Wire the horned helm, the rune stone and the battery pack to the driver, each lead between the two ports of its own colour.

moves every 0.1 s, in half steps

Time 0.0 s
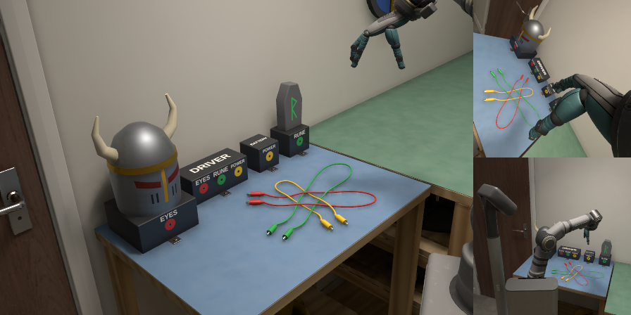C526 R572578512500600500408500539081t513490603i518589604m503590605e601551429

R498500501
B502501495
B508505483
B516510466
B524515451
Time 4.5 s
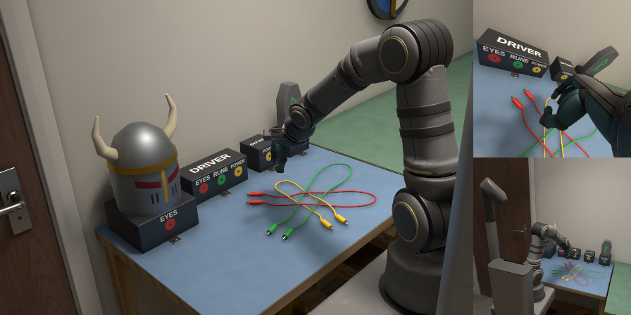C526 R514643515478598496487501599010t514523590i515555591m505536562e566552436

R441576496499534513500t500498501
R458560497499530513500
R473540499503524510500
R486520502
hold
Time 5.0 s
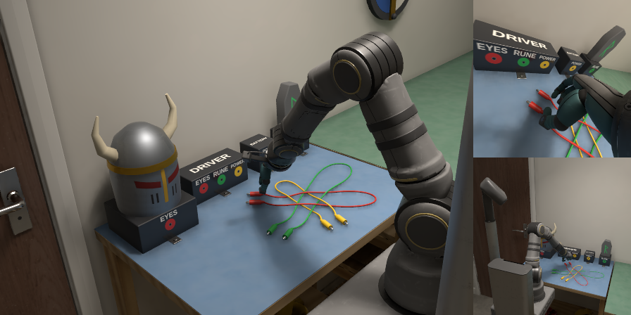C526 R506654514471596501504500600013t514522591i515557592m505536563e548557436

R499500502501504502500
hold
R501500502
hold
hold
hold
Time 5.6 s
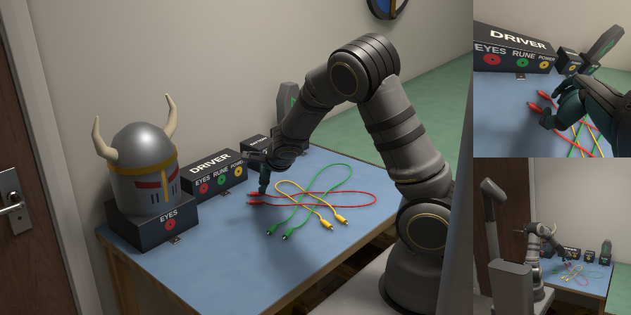C526 R505654515471596502506500600013t514521591i515557592m505536563e547557435

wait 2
R496514501
R494530502499502498500
R490544501
R488548503
R488544503500502500500
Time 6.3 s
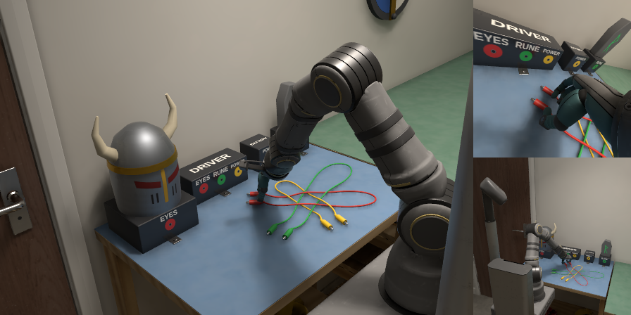C526 R504660515471596502507500600013t514521591i515557592m505536563e539561435

R490534503
R494520502
hold
hold
hold
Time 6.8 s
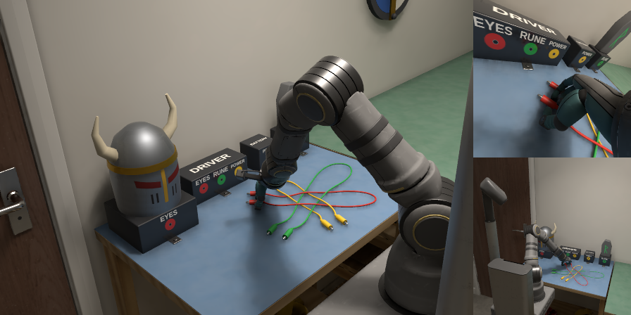C526 R502665515471596502507500600013t514521591i515557592m505536563e533565435

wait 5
R501500502
hold
hold
Rt500505500i500495500
R500500500
Ri500495500
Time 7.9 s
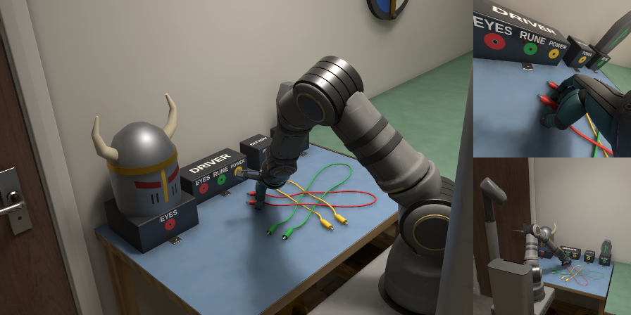C526 R503665515471596502507500600009t514524591i515555592m505536563e533565435

Rt501502500i501495500
Rt501502500i501495500
Ri501494500
Rt500498499i500499499
Rt500507495i501491494m500500498
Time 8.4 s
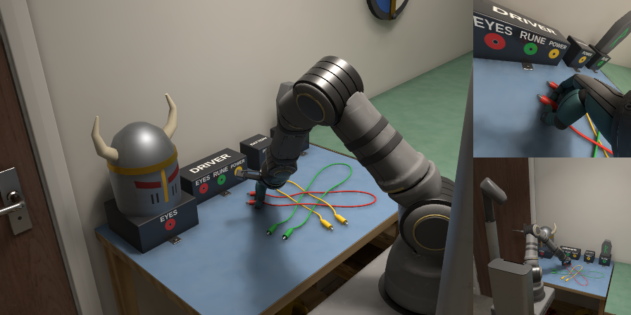C526 R502665515471596502507500600004t515526591i516549593m505536563e533565435

Rt502517490i503484488m500500497
Rt503523486i505481485
Rt503521487m500500497
Rt503522486i505480485
R498490501t503522487m500500497
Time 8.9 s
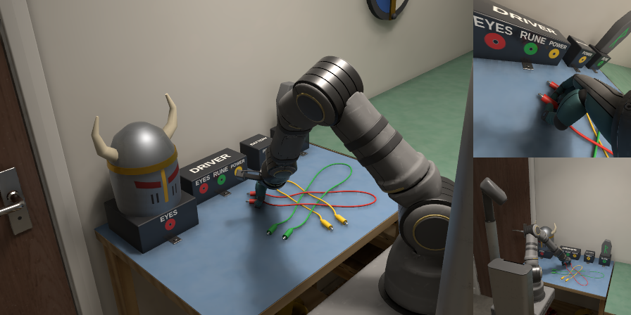C526 R502665515471596502507500600001t515529589i516547591m505536558e533565435

R498474499500502500500
R491458488500514500500t503521486i505479484m500500497
R480446472499530498500e535468478
R460448447499544496500e523474465
R441454423499550496500m500501498
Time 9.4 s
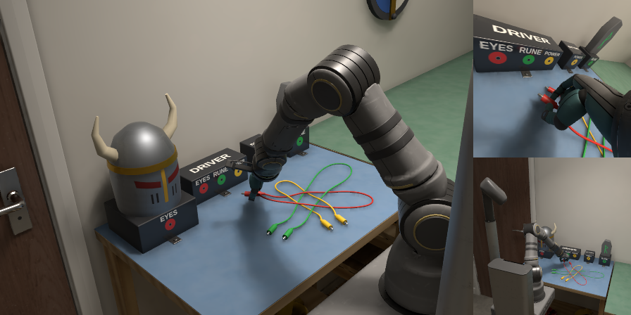C526 R499656511473596506522500598000t515529590i515547591m505536555e539560431

R425470402499548496500
R417482394499542496500
R413494395499538496500
R412500398497536497500
R412506406498534499500
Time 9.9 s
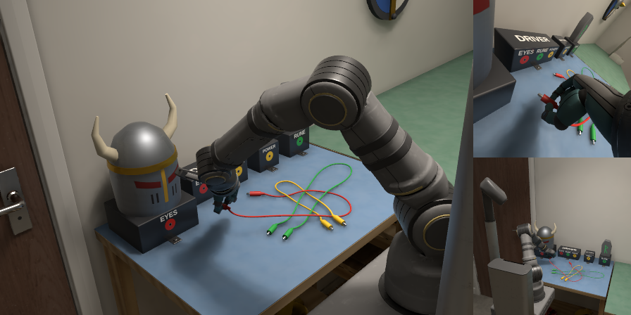C526 R481652488478597514553500585001t515529590i515547591m505537553e533563422

R413512416498532499500
R420516435499530498500
R427518454499530498500
R442516477498522499500
R457514495498514501500
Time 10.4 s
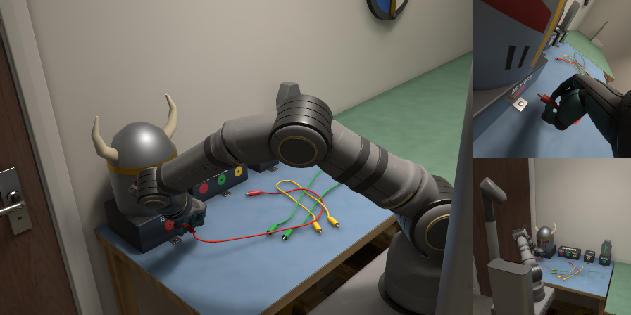C526 R465655474483597517570499571001t515529590i515547591m505537553e520576419

R477508506
R489502507
hold
hold
R501500502
hold
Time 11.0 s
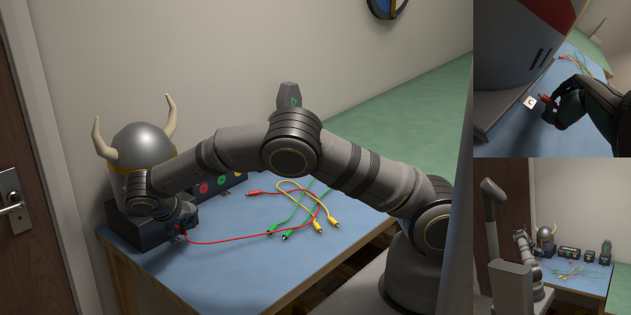C526 R460657474484597517573500568001t515529590i515547591m505537553e517580420

hold
hold
R496500509502500501500
R492502517
R489502520502500501500
R490500515
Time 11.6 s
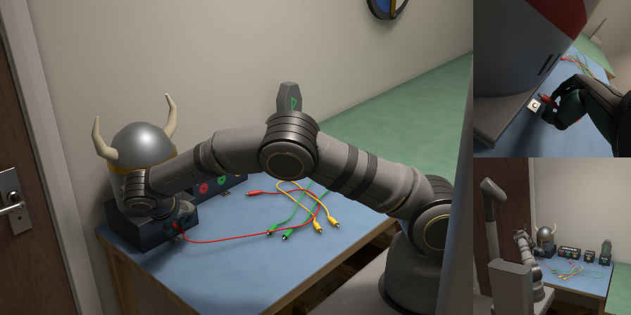C526 R459657476483597519573500568001t515529590i515547591m505537553e517582421

R491498513
R492498510
hold
hold
R497500505
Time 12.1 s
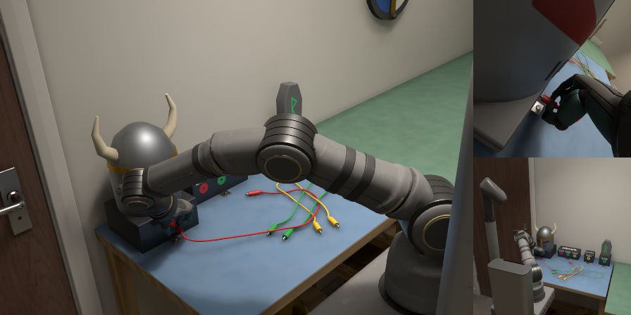C526 R458657478483597519573500569001t515529590i515547592m505537553e516583422

hold
hold
R495500505
R492500508t504523484i506477480m500500499
R487500512
R485500514
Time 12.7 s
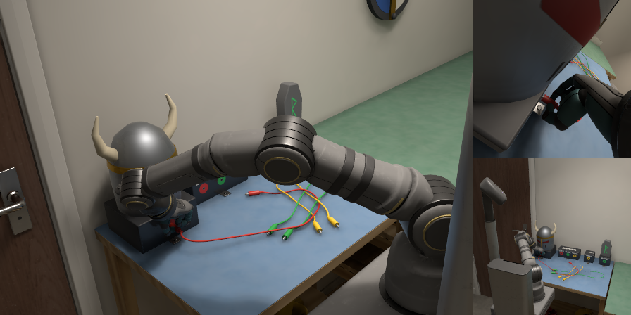C526 R457657478483597519573499568001t514529590i515548592m505537553e515584423

R487500514501500502500
hold
hold
R495500505500500500500t503518489i504481486
R499500504t501507497i501492496
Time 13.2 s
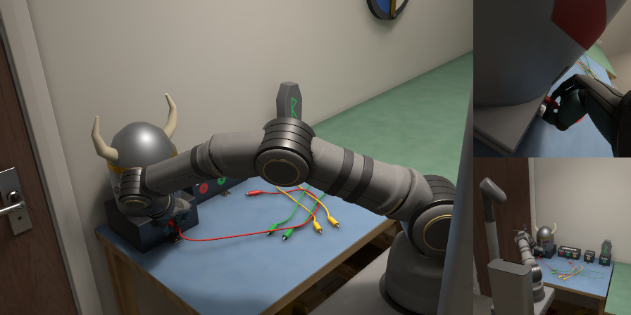C526 R456657479482597519573500568001t513529589i515548592m505537552e515585423

R501500502t500499500i500500501
R504498499t500499500i500501500
R506484500t500498500i500501500
R513468503500496500500i500502499
R526454512503482503500t500495500i499506499m500500502
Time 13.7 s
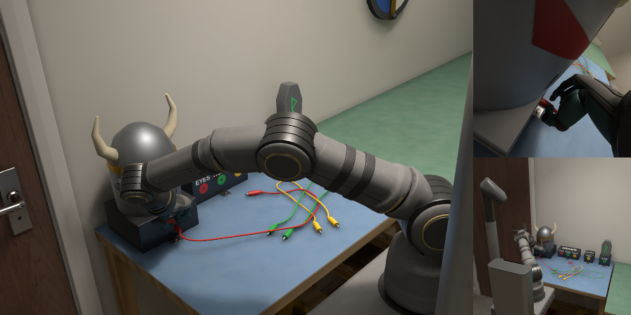C526 R457654479482596519572500569005t513526590i515550592m505537552e516583422

R544452525507464509500t500494501i499508500m500500505
R570456549509450512500t500496500i499506500
R592464570510444514500t501498500m500500505
R604476585508446514500t501500500m500500505
R608488593506450513500
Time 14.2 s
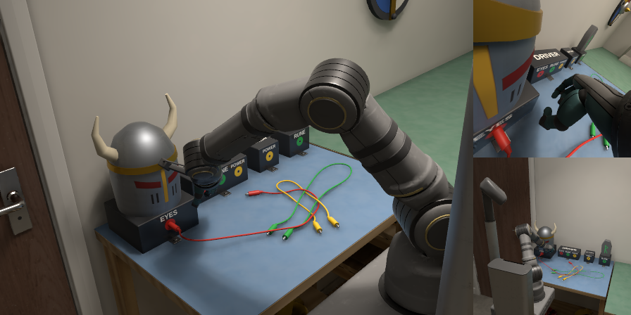C526 R474645492466593516542500591013t514522590i514557592m505537560e533562421

R607498595503456512500m500499503
R606504597503460512500
R604510598501462512500m500500501
R602514600501462512500
R594520599501462512500e521508575
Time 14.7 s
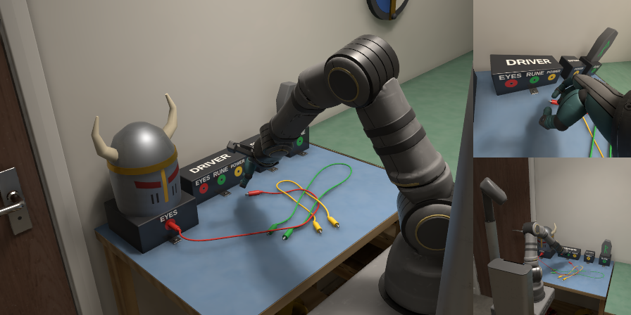C526 R495647511456589506514500599013t514522590i514558592m505537562e545557430

R584524595501462512500e508522581
R565530578499462513500
R547534560499464513500
R525530537499470511500
R509524518500478508500
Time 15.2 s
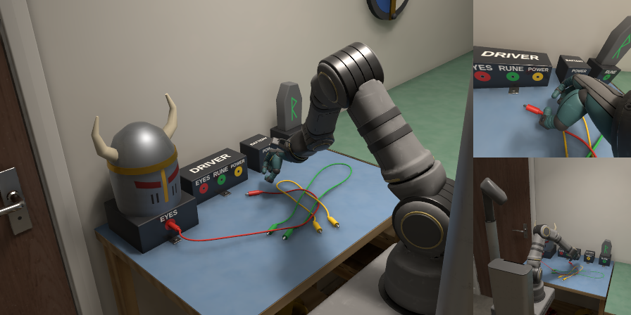C526 R508653527448585492486500599013t514522590i514558592m505537562e544563446

R500514506499486504500
hold
hold
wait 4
R489512499
R480526495
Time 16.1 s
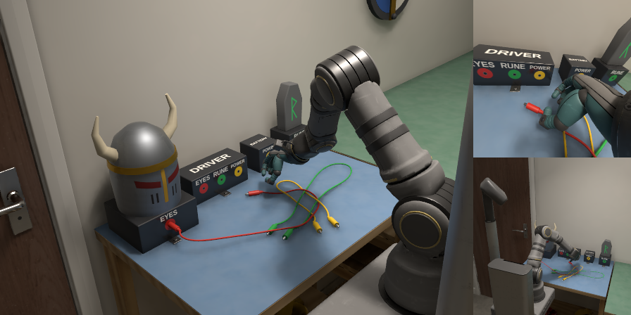C526 R508655528447584489480500598013t514522590i514558592m505537562e543566449

R471538493
R471542493
R476538494
R480532495501500502500
R487518497
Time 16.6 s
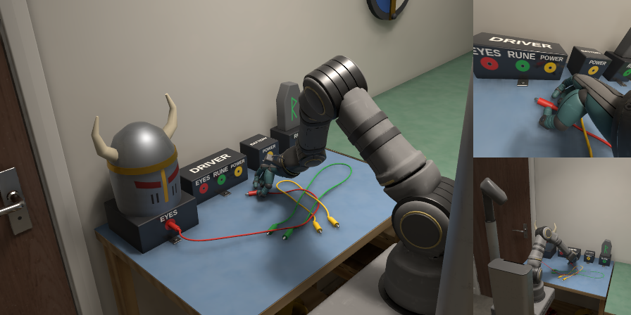C526 R502664526447584489480500598013t514522590i514558592m505537562e538570452

hold
hold
R500500500
hold
hold
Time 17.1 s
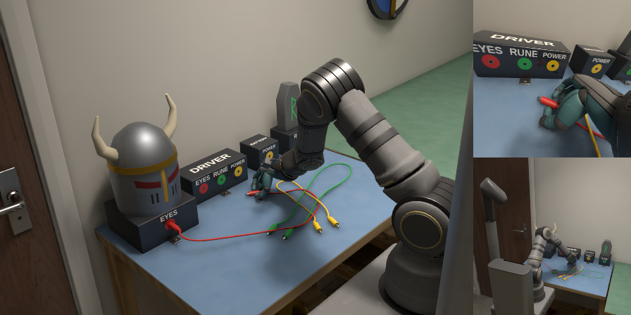C526 R501665526446584489480500598013t514522590i514558592m505537562e538571452

hold
R500500500t500504500i500496500
R498500501i501495500
Rt501504500i501495500
Ri501495500
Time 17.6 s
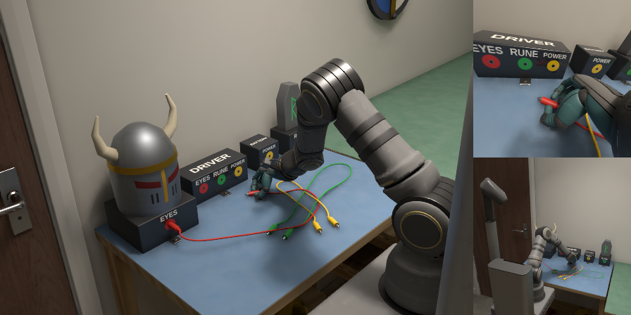C526 R501665526446584489480500598007t515526590i515553592m505537562e538571452

R500500500t500502500i500495500
Ri500495500
Rt500502500i501495500
Rt500502498i501496497
Rt501512493i502488491m500500498
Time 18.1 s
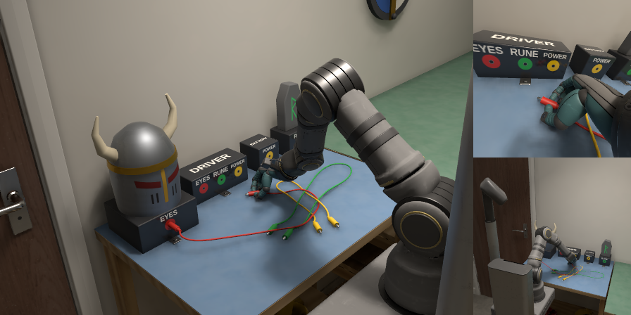C526 R501665526446584489480500598003t515527590i516548591m505537562e538571452

Rt503520487i504482485m500500497
Rt503522486i503481485
Rt503521487i502481486m500500497
R500488500500504500500t503517491i503484490
R499474498498508499500t502513494i502487493m500500497
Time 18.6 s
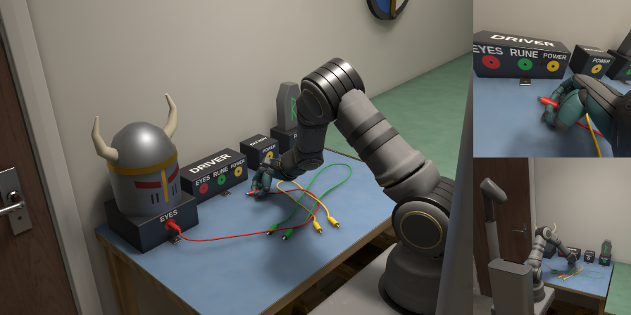C526 R501664526446584490481500598002t514528590i515548592m505537558e538571452

R495464495493522498500t502510495i502489494
R489464491489538497500m500500497
R478468481482554497500
R467474472479562498500
R453480465479566500500t502512493i499488492m500501498
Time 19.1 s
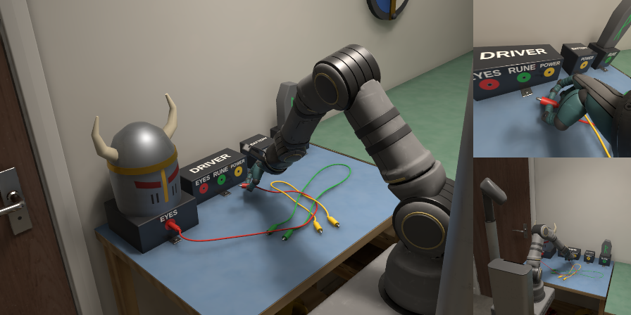C526 R496657522446584498515512598002t514528590i519548592m505537554e542563445

R439482459480568501500t503515492i500486491
R430488455480568503500t504517490i501484488
R425494454479568506500t504519489i502482487
R432502463481560505500t504521486i505481485
R442506477485552506500t503523484i505479483
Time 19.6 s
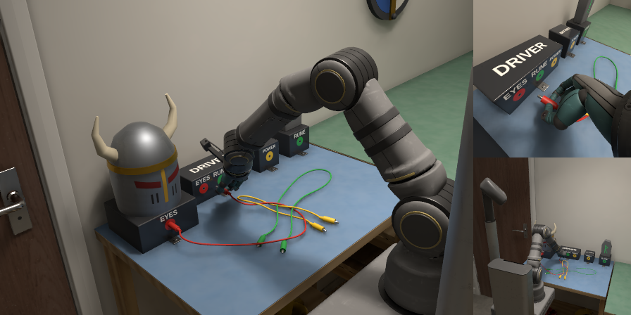C526 R481655514446583514560527575002t516528590i515547592m505538553e541564444

R459508493489536505500
R471506502495522504500t503522485
R483504507496512501500t503520487i505481485
Rt502516490i503484489m500500499
Rt502512493i503488492m500501498
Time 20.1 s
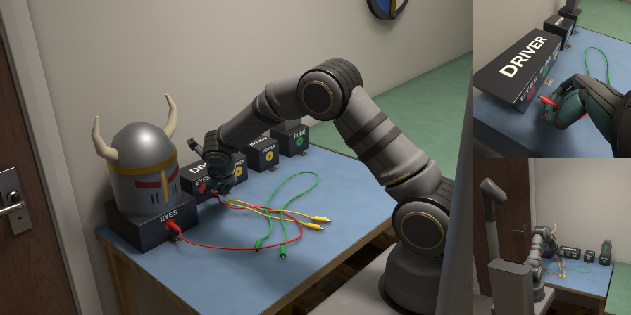C526 R476656514447583518570531564002t516528590i516548592m505538552e536568446

R501500502m500500499
Rt502515491i504485490
Rt502517490i504483488
Rt502519488i504482486m500500501
Rt502521486i505480484
